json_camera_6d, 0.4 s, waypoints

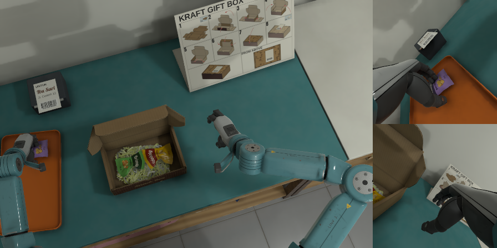R 91 26 1292, -21 15 97, -28 -96 9, 62, tips 15 9 125, 21 85 125, 4 85 125. L -512 97 1382, 0 38 93, 17 91 -37, 49, tips 15 -15 125, 21 -79 125, 4 -79 125. Base. Camera 1338, 0 -38 -93
{"right": {"position": [0.091, 0.026, 1.292], "rotation": [-0.938, 0.248, -0.244, -0.276, -0.957, 0.090], "gripper": 0.062, "thumb": [0.015, 0.009, 0.125], "index": [0.021, 0.085, 0.125], "middle": [0.004, 0.085, 0.125]}, "left": {"position": [-0.512, 0.097, 1.382], "rotation": [0.986, -0.152, 0.064, 0.165, 0.914, -0.371], "gripper": 0.049, "thumb": [0.015, -0.015, 0.125], "index": [0.021, -0.079, 0.125], "middle": [0.004, -0.079, 0.125]}, "base": [0.000, 0.000, 0.000]}

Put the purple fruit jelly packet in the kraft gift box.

{"right": {"position": [0.090, 0.026, 1.292], "rotation": [-0.938, 0.248, -0.243, -0.276, -0.957, 0.090], "gripper": 0.062, "thumb": [0.015, 0.008, 0.125], "index": [0.021, 0.086, 0.125], "middle": [0.004, 0.085, 0.125]}, "left": {"position": [-0.512, 0.098, 1.383], "rotation": [0.986, -0.153, 0.064, 0.166, 0.913, -0.373], "gripper": 0.043, "thumb": [0.016, -0.021, 0.125], "index": [0.021, -0.074, 0.125], "middle": [0.004, -0.074, 0.125]}, "base": [0.000, 0.000, 0.000]}
